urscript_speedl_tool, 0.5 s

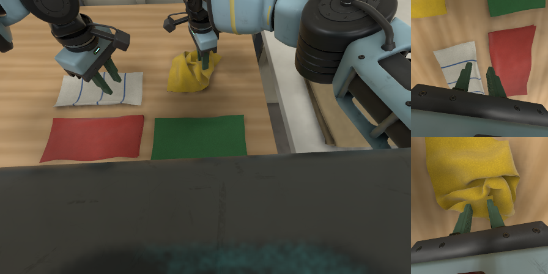R -8 449 469, 1 100 1, -34 -1 94, 30. L -235 370 312, 0 100 0, -37 0 -93, 30. Base. Head -3 66. Camera 1304, 0 91 41, 100 0 0

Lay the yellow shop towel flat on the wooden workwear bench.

speedl(in_tool([0.000, -0.001, 0.011, 0.00, 0.00, 0.00]), a=5) # right
rq_move(185) # right
speedl(in_tool([0.000, 0.000, 0.000, 0.00, 0.00, 0.00]), a=5) # left
rq_move(185) # left
set_base([0.000, 0.000, 0.000])
set_head([0.00, 0.00])
